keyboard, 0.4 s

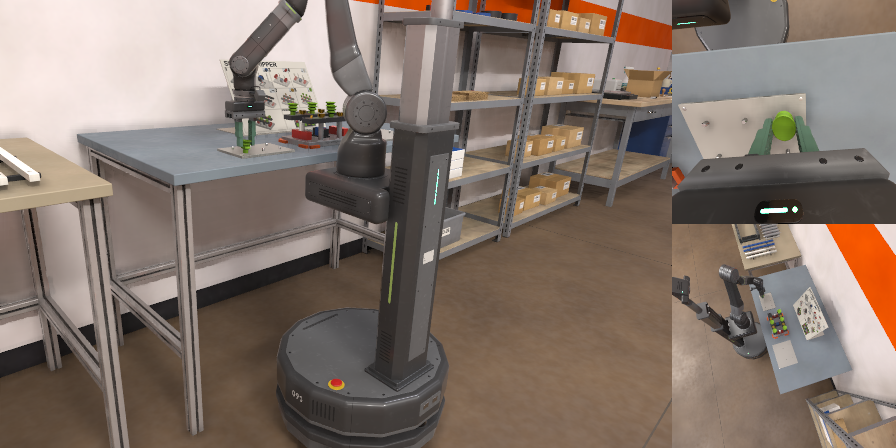R -260 262 1466, 0 100 0, -72 0 -70, 31. Base. Camera 1153, 1 33 94, 100 -5 0

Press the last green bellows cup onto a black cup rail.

> d5 r39 w5 x4
